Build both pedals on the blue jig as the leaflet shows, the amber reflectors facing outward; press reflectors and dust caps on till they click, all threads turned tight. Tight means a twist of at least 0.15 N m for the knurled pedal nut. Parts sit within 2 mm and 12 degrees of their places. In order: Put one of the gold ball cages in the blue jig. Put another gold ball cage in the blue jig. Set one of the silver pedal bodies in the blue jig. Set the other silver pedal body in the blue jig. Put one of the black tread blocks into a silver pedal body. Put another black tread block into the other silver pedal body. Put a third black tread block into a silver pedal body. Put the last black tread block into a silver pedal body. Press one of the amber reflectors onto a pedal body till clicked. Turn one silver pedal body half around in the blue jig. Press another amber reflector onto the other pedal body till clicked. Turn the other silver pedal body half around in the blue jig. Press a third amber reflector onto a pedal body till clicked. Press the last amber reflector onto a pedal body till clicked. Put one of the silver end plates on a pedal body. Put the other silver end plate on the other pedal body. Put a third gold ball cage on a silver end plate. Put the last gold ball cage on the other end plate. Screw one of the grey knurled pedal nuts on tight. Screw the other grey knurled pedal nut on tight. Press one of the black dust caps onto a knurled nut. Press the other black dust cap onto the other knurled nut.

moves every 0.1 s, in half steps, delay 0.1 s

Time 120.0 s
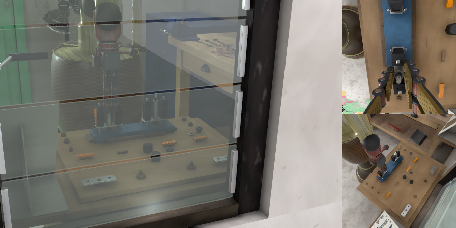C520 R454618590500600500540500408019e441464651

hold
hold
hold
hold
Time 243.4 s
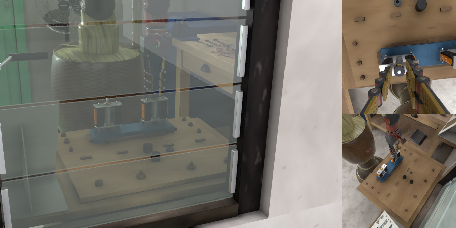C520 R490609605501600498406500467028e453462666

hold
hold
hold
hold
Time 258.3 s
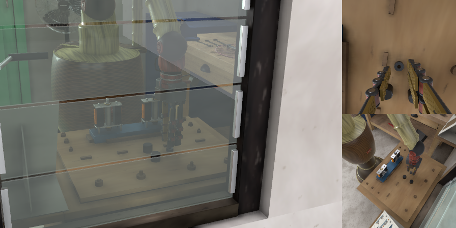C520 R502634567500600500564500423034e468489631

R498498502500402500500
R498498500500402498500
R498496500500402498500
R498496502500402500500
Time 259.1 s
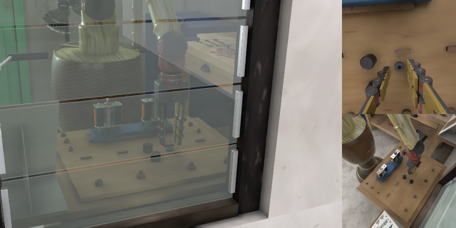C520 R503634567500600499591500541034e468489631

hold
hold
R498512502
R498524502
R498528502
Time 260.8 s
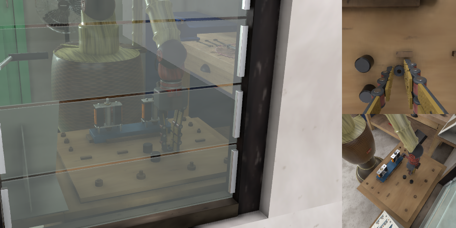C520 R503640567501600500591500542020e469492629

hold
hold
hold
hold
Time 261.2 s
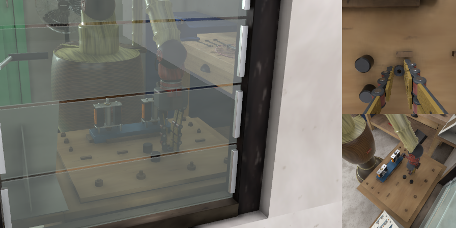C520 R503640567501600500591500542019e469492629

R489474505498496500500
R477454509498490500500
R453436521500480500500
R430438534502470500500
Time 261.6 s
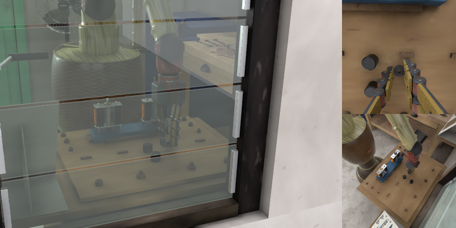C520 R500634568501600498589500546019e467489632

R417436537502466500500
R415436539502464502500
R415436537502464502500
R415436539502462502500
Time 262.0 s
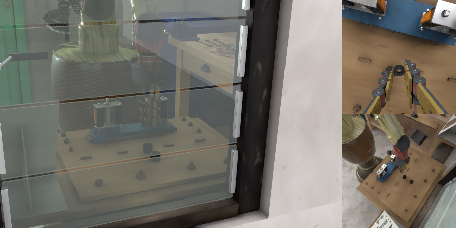C520 R484622575501600499575500566019e457476640

R417436539502462502500
R417434539500464502500
R417436539500464502500
R417440537502464502500
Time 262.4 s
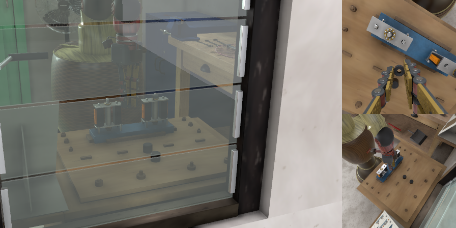C520 R467609583501600498556501583019e446465652

R428458532502468502500
R441478526502474502500
R464502518502484502500
R483514508
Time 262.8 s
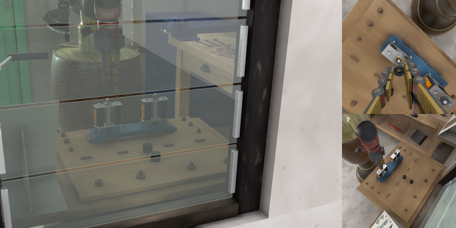C520 R454602590501600498537501593019e439459662

R496514504
hold
hold
hold
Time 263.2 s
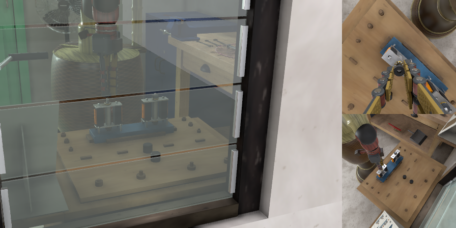C520 R453605590500600499536501593019e438460661

hold
hold
R500498500
hold
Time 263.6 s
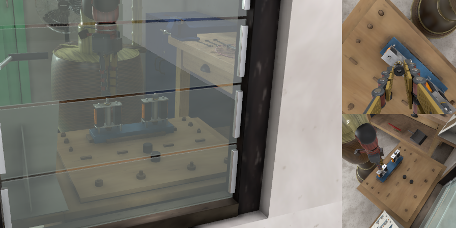C520 R453605590500600499536501593019e438460661

hold
R500496502
hold
R500498502
R498502502
R498508502
R498512500
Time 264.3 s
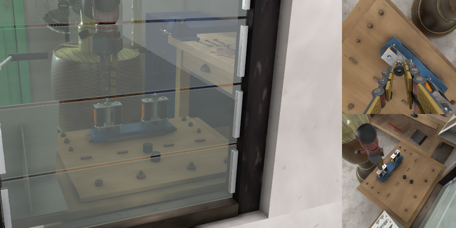C520 R453605590500600499536501593019e438460661

R498512500
R498512502
R498510502498506498500
R498504502498542498500
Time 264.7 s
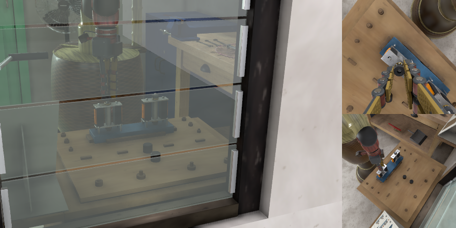C520 R453608590500600499536501593019e439461659

R498498502500584500500
R500498502500606500500
R500498502500610500500
R500498502500612498500
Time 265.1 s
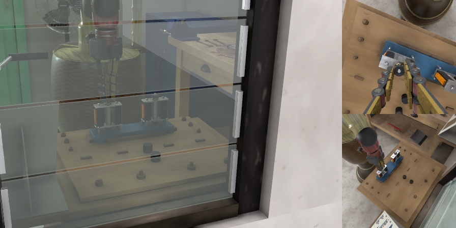C520 R453609590500600499575501566019e439461659

R500498502500612498500
R500498500500610498500
R500498500500610498500
R500498500500612498500
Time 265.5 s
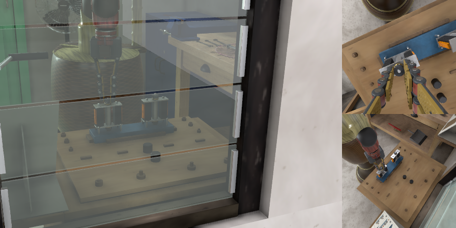C520 R453609590500600499600500494019e439461659

R500498500500612498500
R500498500500612500500
R500498500500610500500
R498498500500610500500
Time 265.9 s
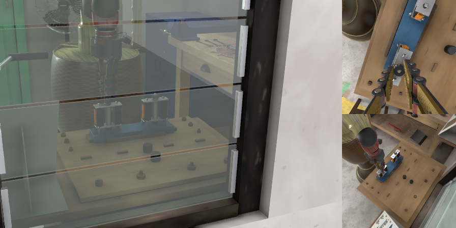C520 R453609590500600499566499425019e439462658

R498498500498612498500
R498498500498612500500
R498498500500612500500
R498498500500610500500
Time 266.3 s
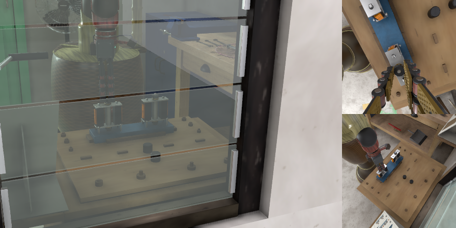C520 R453609590500600499494499400019e439461658

R498498500500610500500
R498498500500612500500
R498498500500604500500
R498498500498568500500
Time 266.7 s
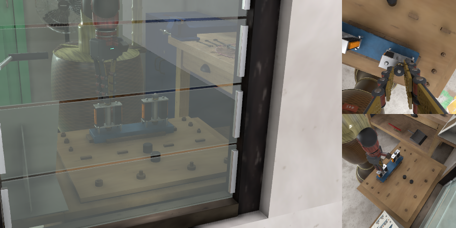C520 R453609590500600499426500433019e439462658

hold
Re497518508
R498498500500500500500
hold
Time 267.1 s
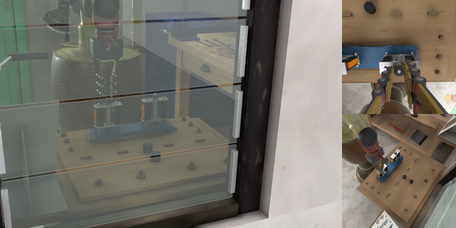C520 R453609590500600499409500458019e439462659

hold
R498498500500500500510
R498498500500500500508
hold
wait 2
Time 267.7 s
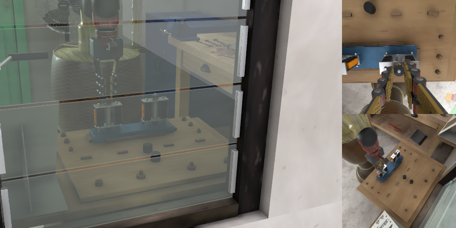C520 R453609590500600499409500459019e439462659

R498498502
R498498504500492500500
R498496504500454500500
R500496502498412500500
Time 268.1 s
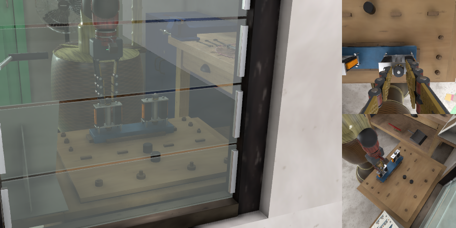C520 R453609590500600499410500457027e439462659

R500496502498388500500
R500496502500384500500
R498496502500384500500
R498496500500384500500
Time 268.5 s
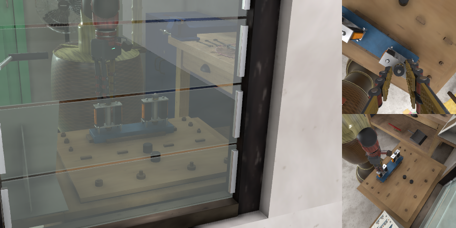C520 R453609590500600499458499409027e439462659

R498498502500384500500
R500496502500382500500
R500496502500382500500
R500496502500384500500
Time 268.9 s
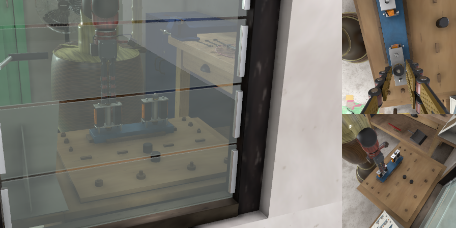C520 R453609590501600499538499408027e439462659

R498498502500384500500
R498498502500384500500
R498498502498384500500
R500496502498384500500
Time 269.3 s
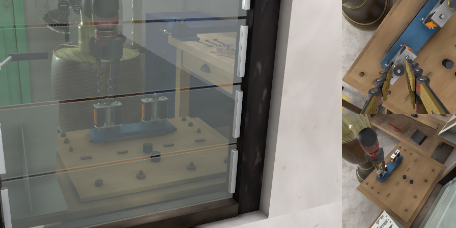C520 R453609590501600499594499465027e439462659

R500496502500384500500
R498496500500382500500
R498498500500382500500
R498498502498384502500
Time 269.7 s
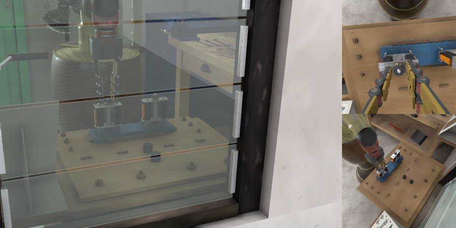C520 R453609590501600499589500545027e439462659

R500496504498384502500
R500496504500384500500
R500496502500384500500
R498498500500384500500
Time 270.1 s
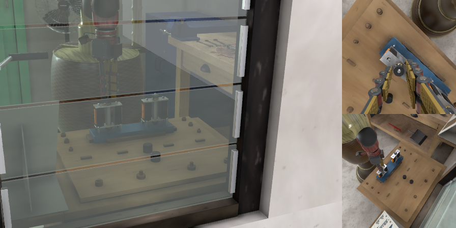C520 R453609590501600499527501596027e439462659

R498496502500382500500
R500496502498384500500
R500496502498384500500
R500498502500384500500
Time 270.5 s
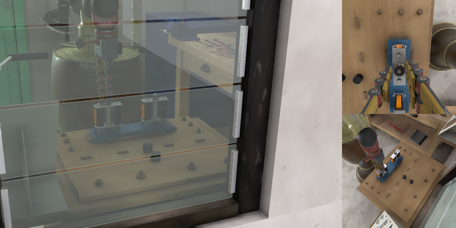C520 R453609590501600499448501586027e439462659

R498496500500382500500
R498496502500390500500
R498496502498430500500
R500498504498472500500
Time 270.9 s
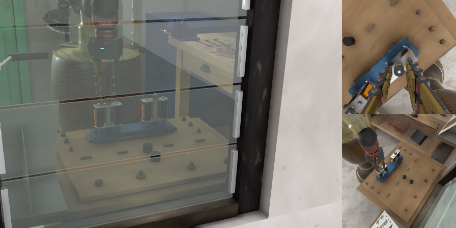C520 R453609590501600499402501521027e439462659

hold
R500498502500500500472
hold
hold
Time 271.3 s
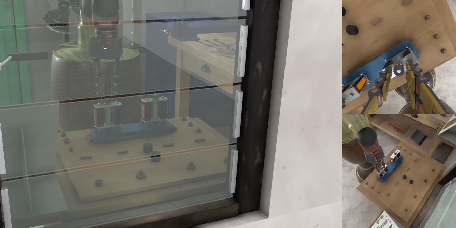C520 R453609590501600499400501509027e439462660

R498496502
hold
hold
hold
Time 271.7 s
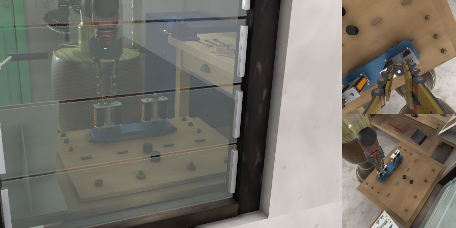C520 R453609590501600499400501509020e439462659

Re502514502
R498496502500508500500
R498496502500546500500
R498496502500588500500
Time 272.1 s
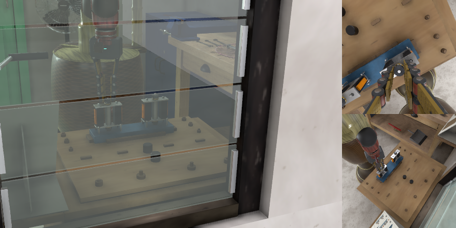C520 R453609590501600499401501511019e438462660

R498496502500612500500
R498496502500616500500
R498496502502616500500
R498496502500616498500
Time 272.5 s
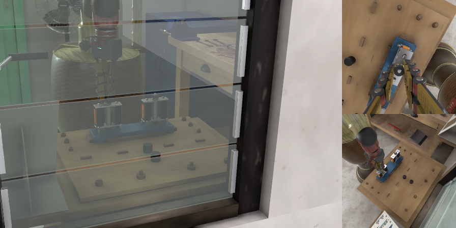C520 R453609590500600498431501572019e438462660

R498496502500616498500
R498496502500618500500
R498496502502618500500
R500496502500616500500
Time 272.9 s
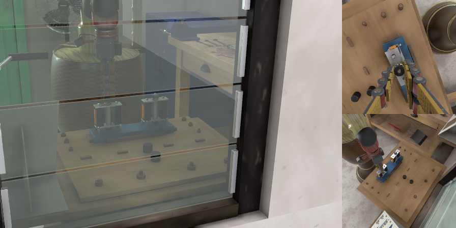C520 R453609590501600498506502600019e438462660

R500496502500616498500
R500496502500618498500
R500496500500618498500
R500496500500616500500
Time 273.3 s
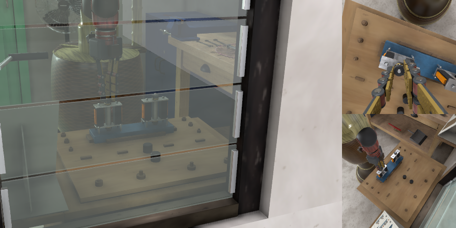C520 R453609590500600499577501563019e439462660

R500496500500616498500
R500496500500618498500
R500496500500618498500
R500496500500616500500
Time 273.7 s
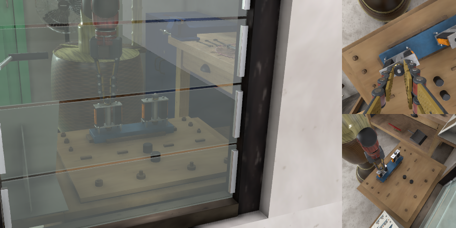C520 R453609590500600499599500486019e439462659

R500496500500616500500
R498496500500618498500
R498496500498618498500
R498496500498618500500
